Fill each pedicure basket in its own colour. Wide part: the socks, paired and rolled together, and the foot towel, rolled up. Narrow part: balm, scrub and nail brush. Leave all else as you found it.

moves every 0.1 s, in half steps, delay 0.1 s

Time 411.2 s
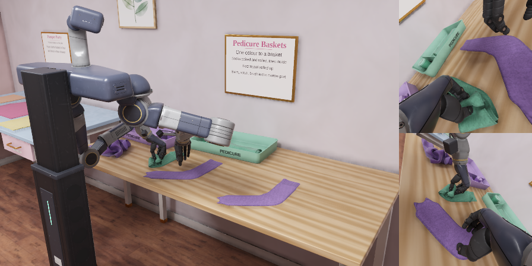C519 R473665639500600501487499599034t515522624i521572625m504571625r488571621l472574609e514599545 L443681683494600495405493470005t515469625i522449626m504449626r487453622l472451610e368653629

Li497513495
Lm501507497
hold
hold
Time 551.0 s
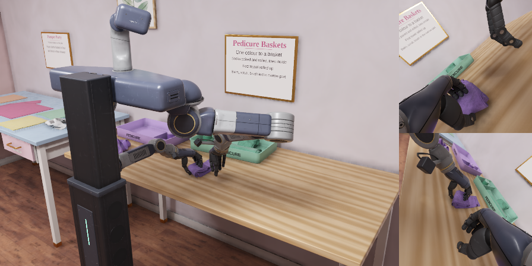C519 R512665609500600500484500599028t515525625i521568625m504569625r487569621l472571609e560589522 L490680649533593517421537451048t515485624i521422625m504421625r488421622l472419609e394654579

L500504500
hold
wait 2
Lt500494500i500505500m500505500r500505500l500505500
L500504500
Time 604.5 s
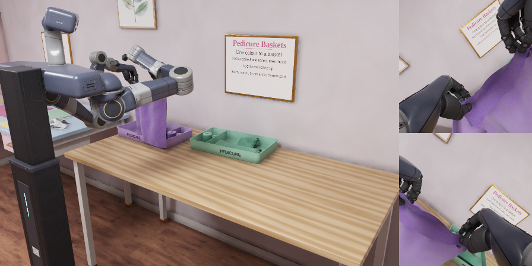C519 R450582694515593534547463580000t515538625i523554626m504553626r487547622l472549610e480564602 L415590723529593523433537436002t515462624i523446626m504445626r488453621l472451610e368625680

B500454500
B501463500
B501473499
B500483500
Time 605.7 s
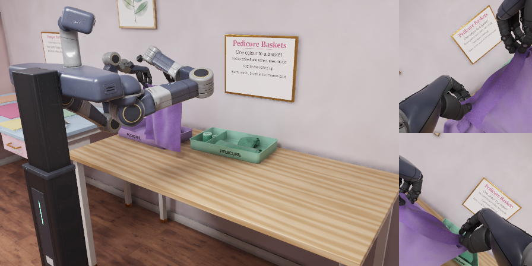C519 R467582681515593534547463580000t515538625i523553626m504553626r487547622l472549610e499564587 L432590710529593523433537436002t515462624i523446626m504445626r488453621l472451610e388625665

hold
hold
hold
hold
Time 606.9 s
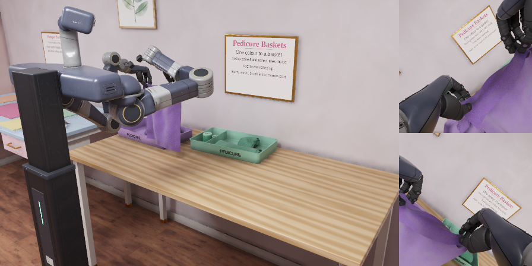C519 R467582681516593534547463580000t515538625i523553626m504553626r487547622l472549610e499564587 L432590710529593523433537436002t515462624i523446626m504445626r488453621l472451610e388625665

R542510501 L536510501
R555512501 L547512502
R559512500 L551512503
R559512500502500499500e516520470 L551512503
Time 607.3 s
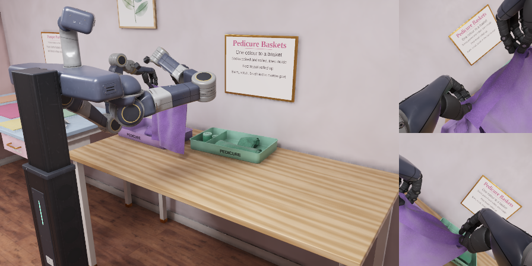C519 R476584682515593534547463580000t515538625i523553626m504553626r487547622l472549610e502567584 L440592710529593523432537436002t515462624i523446626m504445626r488453621l472451610e390625664

R559512502e512516473 L551512503
R558514503e510516478 L549514503501498497500
R556520505 L546516506
R554526510498500501500 L545522509500500500500
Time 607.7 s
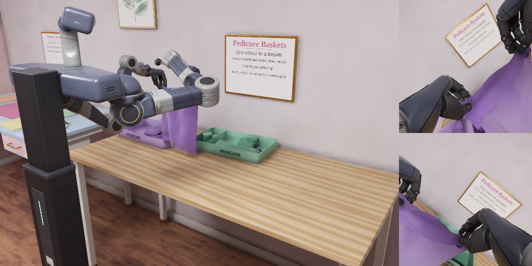C519 R488587684515593534546463580000t515538625i523553626m504553626r487547622l472549610e504571578 L452594711529593523433537436002t515462624i523446626m504445626r488453621l472451610e392625662

R549530516 L542528514
R545534517 L537532518499500503500
R542536518498500501500 L533534519
R542536518e499516504 L533534519
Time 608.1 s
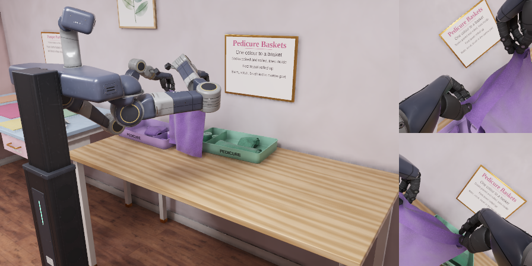C519 R498593687514593533546464581000t515538625i523553626m504553626r487547622l472549610e505576577 L461600714528594522432535435002t515462624i523446626m504445626r488453621l472451610e394625660

R536542514498502501500 L533536519498498501500
R527548506496502501500 L530538516499498503500
R511552496496500501500 L519544508499500503500
R498554488496500501500 L506550500499500503500
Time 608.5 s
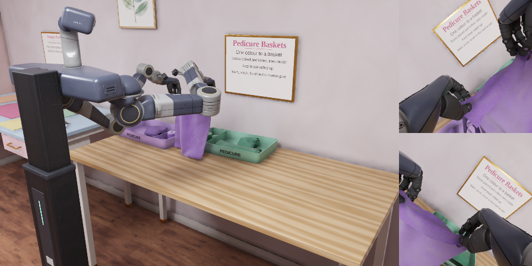C519 R504602690513594531547467582000t515538625i523553626m504553626r487547622l472549610e505580578 L468608718526594521432534434002t515462624i523446626m504445626r488453621l472451610e395625659

R487552479496502501500 L495552491497500503500
R479548473496500501500e503520484 L486550483497500503500
R475544468496500501500 L478546476
R475540466 L474540472499500503500
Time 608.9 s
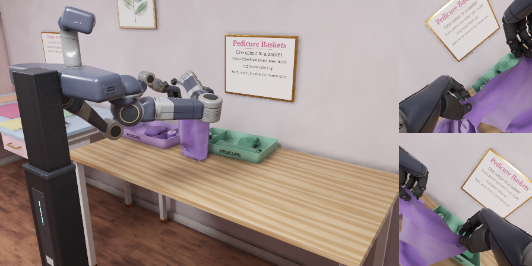C519 R501613686512595529547469583000t515538625i523553626m504553626r487547622l472549610e506585575 L467619716524595519432531434002t515462624i523446626m504445626r488453621l472451610e392630656

R474540464498500501500 L474538471
R475538466496500501500 L474538471499500503500
R473538467e501520483 L473538469497500503500
R473538467e500520481 L473538469
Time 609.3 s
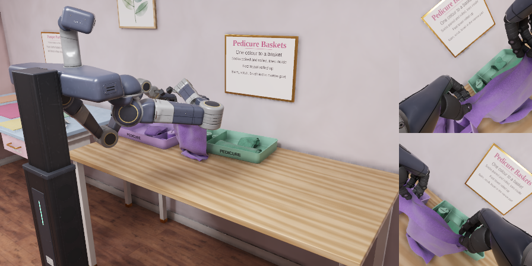C519 R496622679511596527548471583000t515538625i523553626m504553626r487547622l472549610e506591570 L462627709523596518431529434002t515462624i523446626m504445626r488453621l472451610e386638651

R472538465496500501500e500518481 L473536469499500503500
R472536465e500518481 L473534469499500503500m500509496
R472536465496500501500 L471534469497500503500
R471536463496500501500 L471534467497500503500
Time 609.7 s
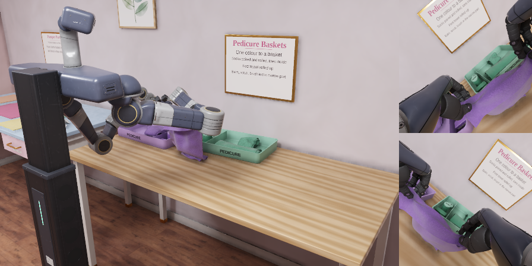C519 R490631671510596525548473583000t515538625i523553626m504553626r487547622l472549610e507595565 L457635703522596517431527433002t515462624i523446626m504445626r488453621l472451610e380644645

R472534465496500501500 L471534467497500503500m501509496
R472534465496500501500 L471534467
R469536464496500501500 L473534467497500503500
R471536463496500501500e496518480 L473534467
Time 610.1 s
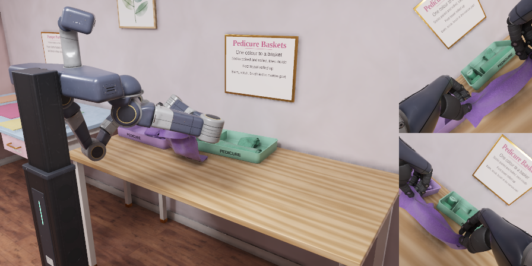C519 R484638664509597523549475584000t515537625i523553626m504553626r487547622l472549610e506601561 L451642696520597515430525433001t515462624i523446626m503446626r488453621l472451610e374649639

R472534465496500501500e496516482 L471534467497500503500i497514494
R472534465496500501500e494522481 L471534467
R470536465496500501500e494522481 L471532467497500503500
R469534464496500501500e493520483 L471532467
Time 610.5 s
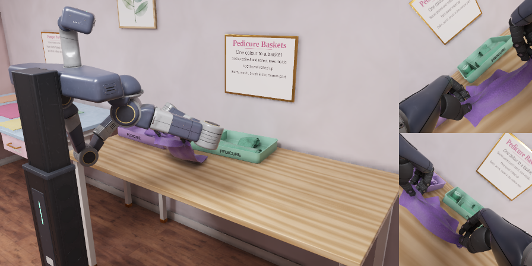C519 R479645657508597521549478584000t515537625i523553626m504553626r487547622l472549610e504606557 L446649689519597513430522432001t515462624i522446626m503446626r488453621l472451610e367652632

R471534463496500501500e492520482 L471532467499500503500
R471534463496500501500e491520480 L470532465497500505500
R471532463496500501500e491520480 L470530465t503476490
R469532464496500501500e492518482 L470532465497500503500
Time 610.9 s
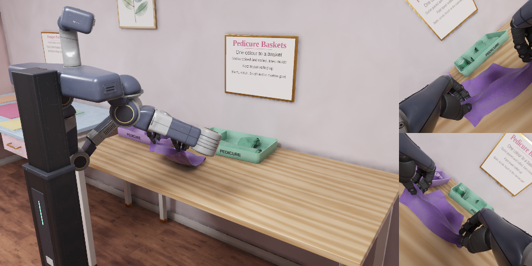C519 R472654648507598519549480585001t515537625i523553626m504552626r487547622l472549610e503610552 L440656681516598511430519432001t515462624i522446626m503446626r488453621l472451610e359654625

R469532464494500502500 L470532465497500503500
R471532463 L471530467497500503500
R471534463496500501500 L471530467497500503500
R469534462497498503500 L470530465497500503500
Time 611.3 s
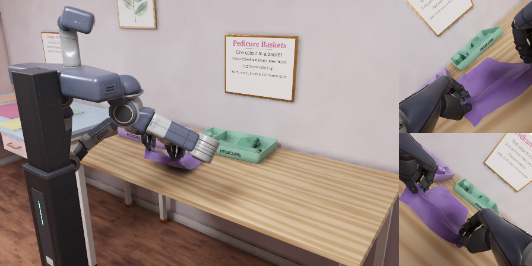C519 R466661640505598516550483585001t515537625i523553626m504552626r487547622l472549610e500615548 L434663674514599509429516431001t515462624i522446626m503446626r488453621l472451610e350655618

R471532461495498504500 L469530464497500503500
R471532463494500502500e494510487 L470530465497500505500
R471534463494500502500 L470530465497500505500
R471534463494500502500 L471528467497500503500
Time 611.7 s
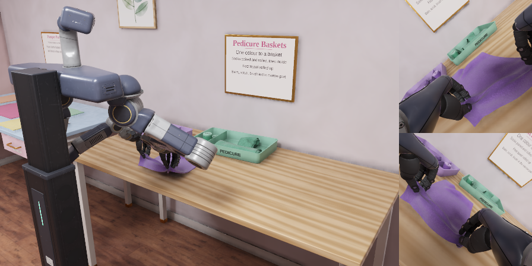C519 R460668633503599514550486586001t515537625i523553626m504552626r487547622l472549610e498618544 L429669667512599507429513431001t515462624i522446626m503446626r488453621l472451610e342654612

R475528468494500502500 L473524469497500503500
R478524471 L477520474497500503500
R483520478496500501500 L481516481497500503500
R489514485 L487512485
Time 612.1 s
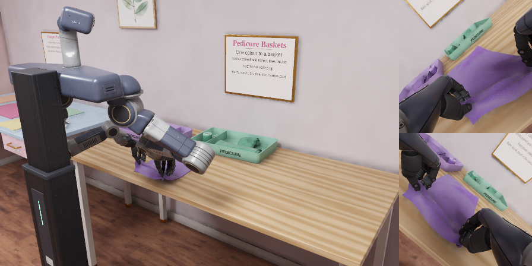C519 R454675626501599511550490586001t515537625i523553626m504552626r487547622l472549610e496621541 L423674660509599504429510431001t515462624i522446626m503446626r488453621l472451610e334653607

R495508491 L491506492
hold
R499500498 L498500501
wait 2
R499510496497500499500 L496508501501500502500
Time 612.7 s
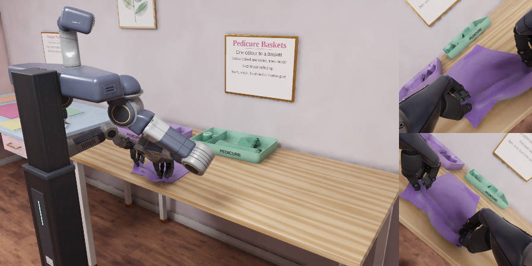C519 R453676624501599510550491586001t515537625i523553626m504552626r487547622l472549610e495622540 L422676658509600504429509431001t515462624i522446626m503446626r488453621l472451610e332652605

R496518495496500499500 L496518499499500503500
R496522495496498501500 L494522500
R499522496496498501500 L494520502499500503500
R501514496 L496512501
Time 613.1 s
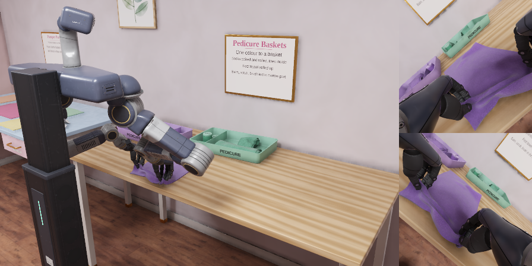C519 R452679624500600508550493586001t515537625i523553626m504552626r487547622l472549610e495622541 L422679658508600503428508431001t515462624i522446626m503446626r488453621l472451610e332652605

hold
hold
hold
R502498499499500498500t502521491i497488495m500495497r500502500l500502500 L496498499t502480492i498512496m501506497r499498501l500498500
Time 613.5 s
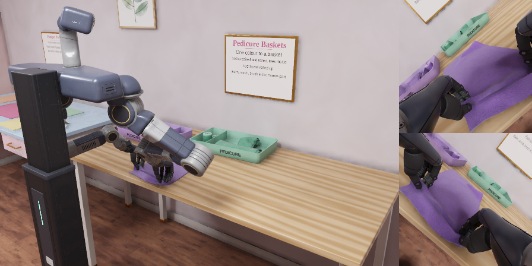C519 R452681623500600508550493587001t515537625i523553626m504552626r487547622l472549610e494623540 L422680658507600502428507431001t515462624i522446626m503446626r488453621l472451610e332652605

Rt501507496i498500498m500505499r500511501l499509501 L494496500500500500500t501493497i499500499m501497499r499491501l498491501
R502498499499500498500t500491499i498515500m500515500r500520501l499520501 Lt500510499i499487500m501488499r499481501l498480501
Rt500485500i499516500m500513499r499521500l500523500 Lt500515500i499486499m500483500r499479500l500482500
Rt500482501i499517499m500515500r501514499l501515499 L498500501t500518500i499484499m500485499r501485500l501487499
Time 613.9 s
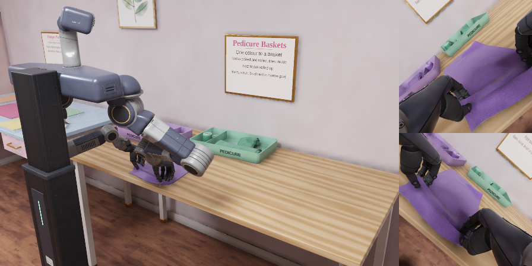C519 R453680623501600507550493586010t515535623i522560626m504561625r487561623l471562611e494623541 L421680658507600502428507431010t515465623i521440626m504439625r487441622l470438611e331652605

Rt500490501i500508499m500508500r501507499l501508499 Lt500511501i500491500m500492500r501491499l501493499
Lt500504500i500496500l501495499
Ri500499500 Lr500498500
Lt500499500i500501500m500501500
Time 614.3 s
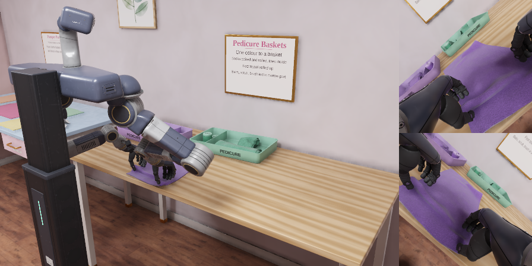C519 R453680623501600507550493586035t515522624i521572625m504572625r488571622l472574610e494622541 L421680658507600502428507431036t515479624i521428625m504428625r487428621l472428609e332652605

hold
hold
R498484501 L500486500
R499468503e507492508 L503472501
R504454513e511490513 L509460508
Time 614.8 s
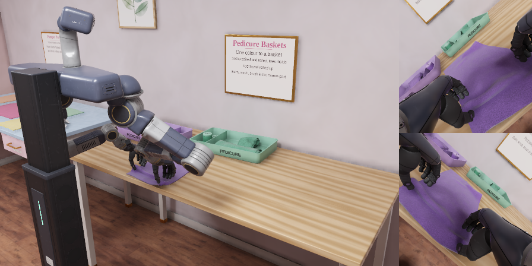C519 R453678624501600507550493586034t515522625i521571625m504572625r488572622l472574610e495622541 L421678659507600502428507431035t515478624i521429625m504429625r487428622l472427609e332652605

R512448525e512488517 L514454517
R521456539500498500500e512488524 L519458527499500498500
R528470550e513488527 L526466536
R532476553500498500500e512488530 L530474541
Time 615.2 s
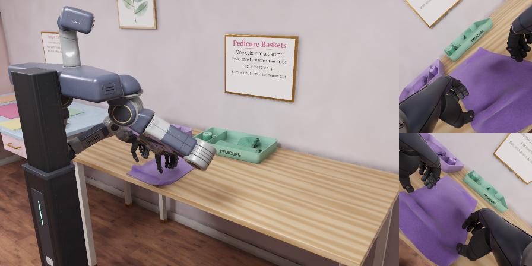C519 R457669630501600507549493587034t515522625i521571625m504572625r488572622l472574610e497620545 L425669663508600502428507431035t515478624i521429625m504429625r487428622l472427609e339654610

R534478554e512484532 L529476543
R532480555502498499500e512484532 L529478545
R532480555502496499500e510482532 L529480545
R533486557e508486533 L531486545
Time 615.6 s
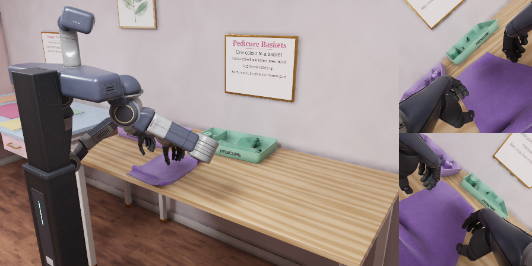C519 R464664643500600507547493588034t515522625i521571625m504572625r488572622l472574610e499617552 L432664673508600502428507431035t515478624i521429625m504429625r487428622l472427609e351655619

R533492559e507486536 L531492545
R533498557502498499500e505486534 L532498547
R535502556e503488535 L532500547
R533504557500498500500e501492535 L532502547
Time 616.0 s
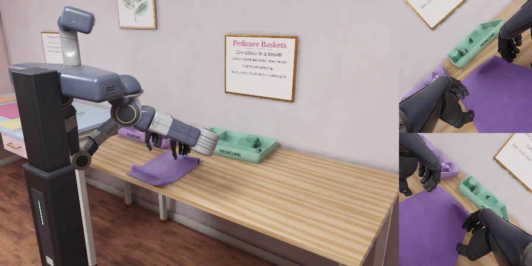C519 R471663656500600507546493589034t515522625i521571625m504572625r488572622l472574610e501613560 L439663683507600502428507431035t515478624i521429625m504429625r487428622l472427609e360654626

R533502559e499490538 L532504547
R533502559502498499500e499488538 L532504547
R532504555e497490537 L531504545
R530502549502498499500e496490535 L527502540
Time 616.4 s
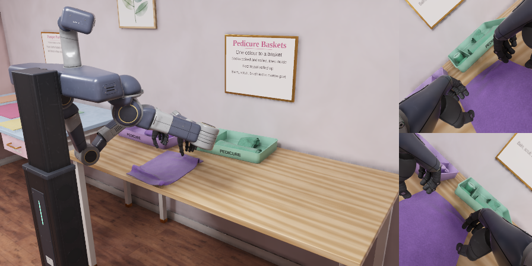C519 R479665669500600507545494589034t515522625i521571625m504572625r488572622l472574610e501611568 L447664694508600502428507431035t515478624i521429625m504429625r487428622l472427609e367652634

R525500540e495490531 L523500533
R518500530 L516500524
R511500522 L512500517
R506500511 L505500509
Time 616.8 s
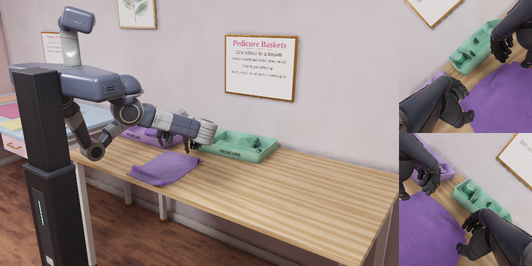C519 R484665677500600507544493590034t515522625i521571625m504572625r488572622l472574610e500609575 L452665701508600502428507431035t515478624i521429625m504429625r487428622l472427609e372649639

R501498502
hold
hold
hold
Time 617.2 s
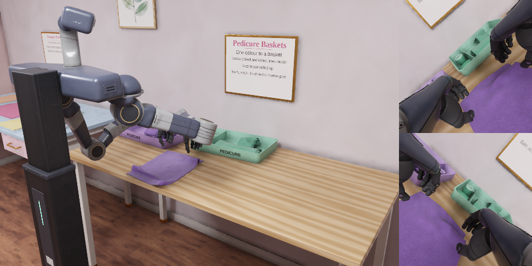C519 R485665678500600508544493590034t515522625i521571625m504572625r488572622l472574610e500609576 L452665702508600502428507431035t515478624i521429625m504429625r487428622l472427609e373648639

R501508504t500505500i500497500m500496500r500496500l500496500 L501508504
R506518511498498501500i500496500r500495500 L505516509500498500500
R512526517t500505500m500495500l501495500 L507526517500496500500
R514532523498498501500t500503499i500499500m500499500 L511534522501496502500
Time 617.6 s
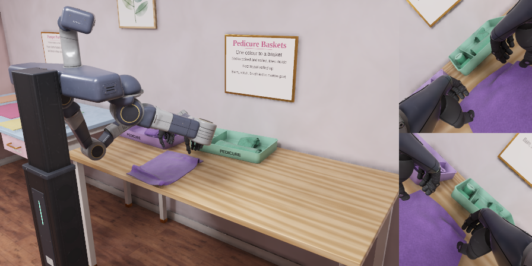C519 R486668680500600507543494590027t515526625i521568625m504568625r488568622l472571610e499609577 L453667703508600502429507430035t515478624i521429625m504429625r487428622l472427609e373648640

R513538521498498501500t500510497i500497499m500498499 L510540520
R510540520498498501500t500503499i500499500m500499500e487506525 L507540517500498500500
R506536513t500507499i500497500m500498500 L504536511
R502530506t501510497i500495499m500497499 L502532506
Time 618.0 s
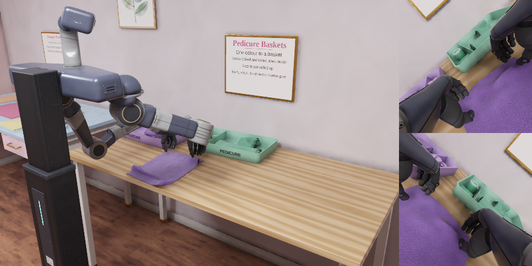C519 R489676685499600505542496591019t515532623i521566625m504566625r488567622l473569610e497611581 L455676707506600502430506429035t515478624i521429625m504429625r487428622l472427609e375648641

R499526503500500500500t500495501i500501500m500500501 L498524501
R500518500i500502501m500501501 L497516499
R500508500500500500500m500502501 L498508501
hold
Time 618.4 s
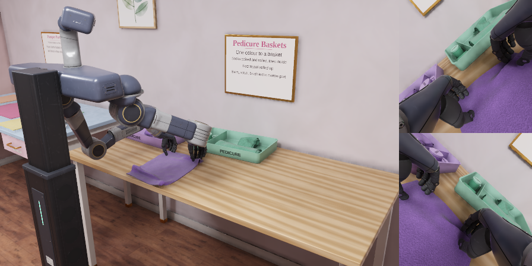C519 R489681685499600505542496591021t515530624i521566625m504566626r488567622l473569610e495613583 L456681708507600502430506429035t515478624i521429625m504429625r487428622l472427609e374648640

L499500498
hold
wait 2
R497500499 L497500499
R497502499 L497502499
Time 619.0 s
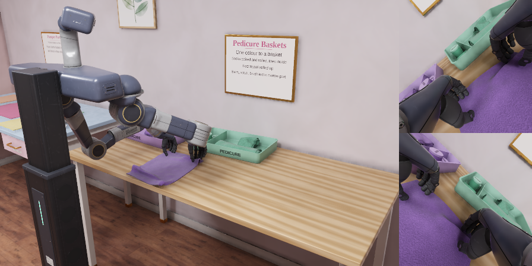C519 R489682685499600505542496591024t515528624i521566626m504566625r488567622l473569610e495613583 L456682708507600502430506429035t515478624i521429625m504429625r487428622l472427609e374648640

R497502499 L497506499
R497502499 L500506500
R497504499 L500506500
L499508498t500499500
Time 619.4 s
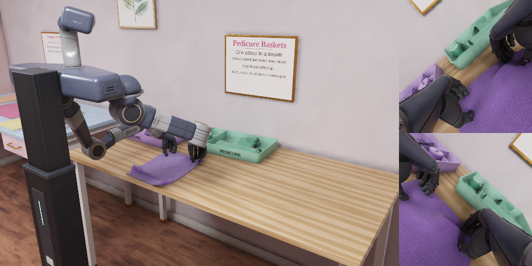C519 R489682685499600505542496591024t515528624i521566626m504566625r488567622l473569610e494614583 L456683708507600502430506429035t515478624i521429625m504429625r487428622l472427609e374648640

L497508499
Rt500499501
hold
Lt501498500
R499502498
hold
R499504498
hold
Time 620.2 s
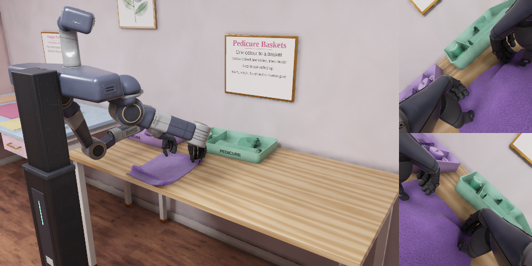C519 R489682685499600505542496591023t515528625i521566626m504566625r488567622l473569610e494614583 L456683708507600502430506429035t515478624i521429625m504429625r487428622l472427609e374648640

R497506499i500500499 L497510499t501498500
hold
Rt500498500 Lt501497500
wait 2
Ri500500501
R500506500t500504500i500498501m500495500r500495500l500495500 Lt501495500i500505500m500505500r500505500l500505500
Ri500497500 Lt500495500
R501506502i500495500m500495500r500495500l500495500 Li500505500m500505500r500506500l500505500
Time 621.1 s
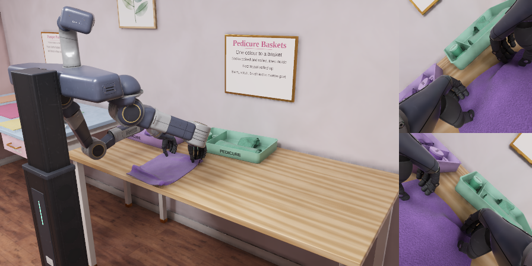C519 R489683685499600505542496591023t515528624i521566625m504566625r488566622l473568610e494614584 L456683708507600502430506429033t515477624i521429625m504430625r487429622l472427609e374648641

R501508504t500505500i500495500m500495500r500495500l500494500 L500510500t500495500i500505500m500505500r500506500l500505500
Rm500495500r500495500l500494500 Li500505500m500505500r500506500l500505500
R503506501t500503500i500495500m500495500r500495500l500494500 Lt500495500i500505500m500505500r500506500l500505500
R503508503t500500499i500494500m500494500r500495500l500494499 Lt501495500i500506500m500505500r500506500l500505500
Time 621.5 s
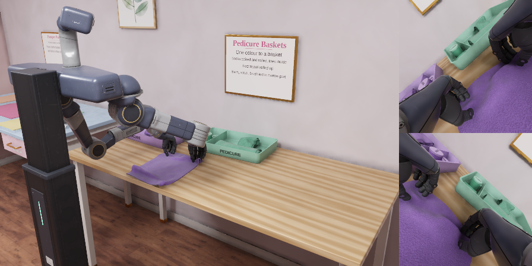C519 R489682686499600505542496591015t515530625i521561626m504560626r488558622l473559610e494614584 L456683708507600502430506429022t514474624i521437626m504437625r487437622l472435609e374648641

R503508503m500494499r500495500l500494500 Lt501494500i500506500m500505500r500506500l500505500
R503506501i500493499m500494499r500495500l500494500 Lt501494500i500506500m500505500r500506500l500505500
R503506501t500502500i500493499m500493499r500495500l500495500 Lt500494500i500506500m500505500r500506500l500505500
Ri500493499r500495500l500496500 L497512499t500494500i500506500m500505500r500506500l500505500
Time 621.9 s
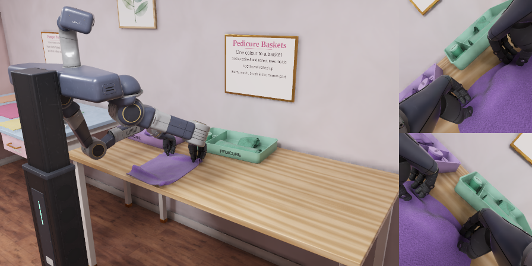C519 R490682687499600505542496591013t515527624i521555626m504555626r488552622l472552610e494614585 L456683708507600502430507429011t515469625i521443626m504443625r487445622l472441609e374648641

Ri500494499m500494499r500495500 Lt500494500i500507500m500505500r500506500l500505500
Ri500494499m500498499 Lt500494500i500507499m500505500r500506499l501505500
Rt500510498i499496499m500497498 Lt500498499i500507498m500506499l501505500
Rt501519495i499492497m500494497 Lm500507499l501505500
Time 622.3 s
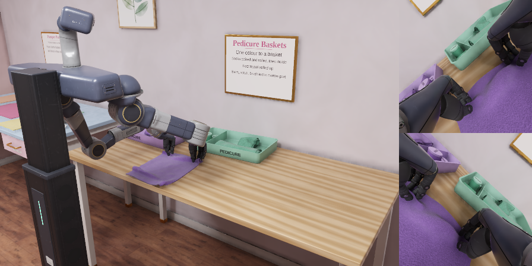C519 R490682687499600505542496591011t515526625i522551626m504553626r488547622l472549610e493613585 L456683708507600503430507429004t515466626i521448626m504447626r487452622l472447609e374648641

Rt502527492i498488495m501492496 L497512497t501491498m500502499l500503500
Rt502527491i499487494m501491496 Lt501482495i499509497m500503498
R499506498 Lt503473491i498513495m500505497
Ri499487494 Lt503472489i498515494m501506496
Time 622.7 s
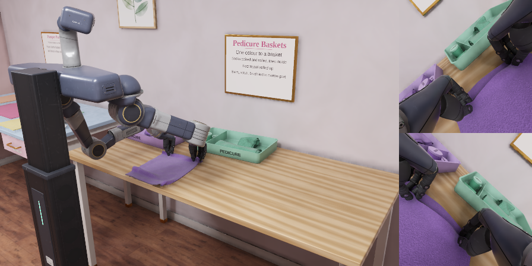C519 R490682687499600505542496591000t519535624i521551626m504549624r488547622l472549610e493613585 L456683708507600503430507429002t515465625i521449626m504449626r487453621l472451609e374648641

Rt499521492
Ri498486494
Rm500495498 Lm500506497
hold
hold
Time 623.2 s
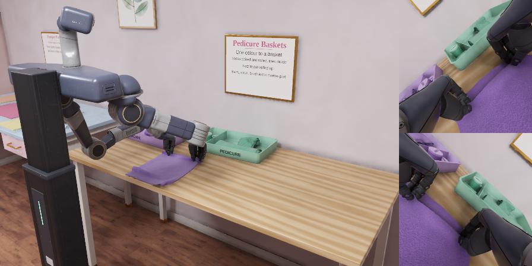C519 R490683687499600505542496591000t517535623i517551625m504548624r488547622l472549610e493614585 L456683708507600503430507429000t513464625i518449626m504449625r487453621l472451609e374648640

R501502497t501521492m501495498 L494506500
R499494496502500499500 L494500500500498500500
R498484494503500497500 L493490498
R497472490505502496500i503485494 L491476497502500499500
R494464489508500498500t501521492m500494497 L490466495503500497500
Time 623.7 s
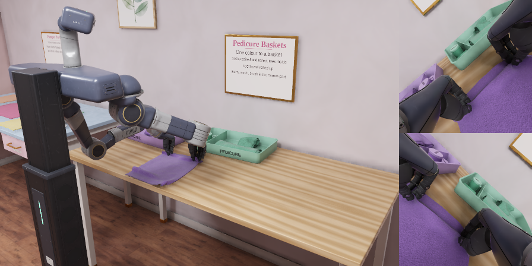C519 R489681687499600506542495591000t517536623i517551625m504548625r488547622l472549610e494614584 L456682708507600502431507428000t513465625i518449626m504449625r487453621l472451609e374648640

R494464489508500498500 L491464492503500497500
R493464490505502496500 L493464492503500497500
R493466490503502497500e510488491 L496466493
R493468490t500518493m502493497 L494466494501502497500
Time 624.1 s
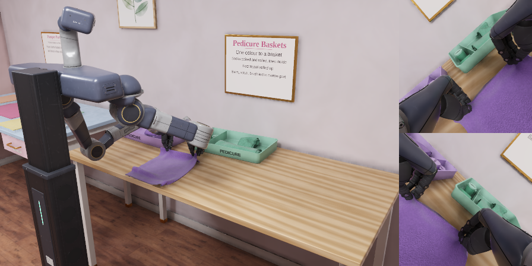C519 R488674685501599511542490590000t517540623i523546624m503548625r488547622l472549610e496613579 L454675707509599505431510428000t513464625i518449626m504449625r487453621l472451609e373649639

R494468487502500499500 L493466492503502497500
R494470489504502499500i496489495 L493470492
R494472489t500519493 L495474491
R495478491m501491496 L496478495502502499500
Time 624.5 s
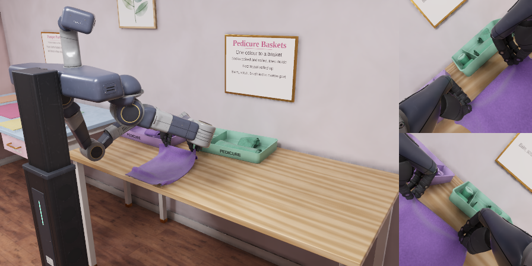C519 R487667683502599513543487589000t517540623i525547625m503549626r488547622l472549610e498611577 L454668705511599506431512429000t513464625i518449626m504449625r487453621l472451609e372649639

R496484495500500500500 L497484497
R497492497 L497490497
Rt501518492 L497494499499500498500
hold
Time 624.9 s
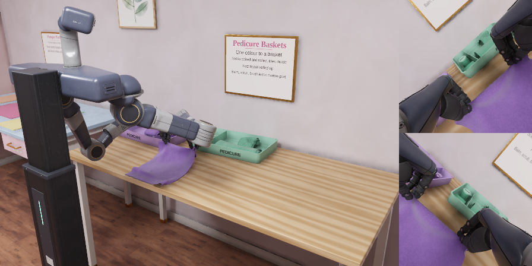C519 R487664682503599514543487589000t516542623i526546624m502549627r488547622l472549610e499610576 L453664705511599507430513430000t513464625i518449626m504449625r487453621l472451609e373649639

hold
hold
R499496498 L499498498
R499484498501502497500 L502486499502500499500
